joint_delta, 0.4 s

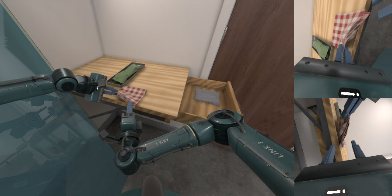R joints 70 2 -108 105 -22 -102 11, 471 86 838, 99 11 0, 0 0 100, 52. L joints 95 60 -99 109 78 -34 -61, 558 175 868, 60 -50 -63, -61 22 -76, 4. Torso joints 240. Base. Head 2 38. Camera 116 3 1181, 79 3 -61, 4 -100 0

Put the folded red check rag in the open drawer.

L499506506509480512512499 B500500500 E500500
